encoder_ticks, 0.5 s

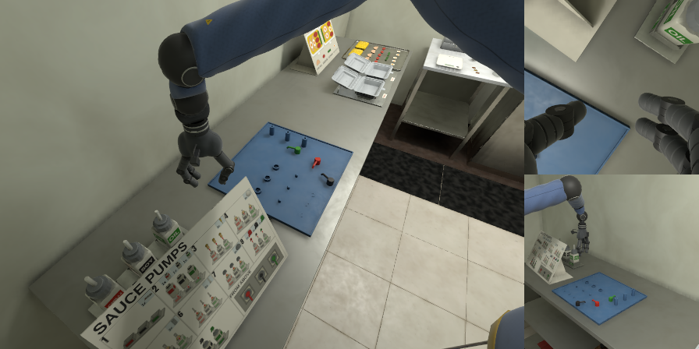R joints 111 26 -122 89 -68 19 122, 862 -172 182, 0 0 -100, 88 48 0, 56, tips 0 -40 177, 15 39 178, -15 38 178. Torso joints 720. Base. Camera 479 161 729, 35 -58 -74, -85 -52 1
3314,2346,660,3056,1270,2267,3440,56,0,-40,177,15,39,178,-15,38,178,720,0,0,2048

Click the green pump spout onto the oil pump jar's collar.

3334,2475,598,3115,1295,2239,2941,55,0,-40,177,15,39,178,-15,38,178,719,0,0,2048
